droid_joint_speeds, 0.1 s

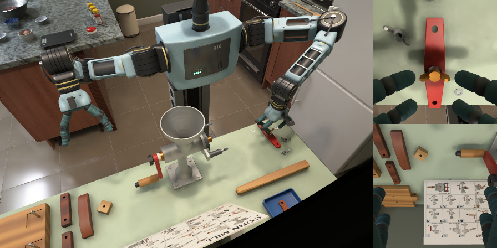R joints 115 122 -72 125 100 -100 -86, 300 -489 292, 50 0 -87, 0 100 0, 112, tips 19 -66 131, 19 66 131, -19 66 131, -19 -66 131. L joints 112 54 -124 129 -90 69 -19, 366 183 56, 0 0 -100, -1 -100 0, 38, tips 19 27 111, 19 -27 111, -19 -27 111, -19 27 111. Torso joints 701. Base. Camera 835 -348 832, -62 21 -76, 37 93 -5

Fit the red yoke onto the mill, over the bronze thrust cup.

[0.00, 0.00, 0.00, 0.00, 0.00, 0.00, 0.00, 0.00, 0.000, 0.000, 0.000, 0.000, 0.000, 0.000, 0.000, 0.000, 0.000, 0.000, 0.000, 0.000, -0.22, -0.08, -0.11, -0.07, -0.25, -0.19, 0.08, 0.66, 0.000, 0.000, 0.000, 0.000, 0.000, 0.000, 0.000, 0.000, 0.000, 0.000, 0.000, 0.000, 0.000, 0.000, 0.000, 0.00]
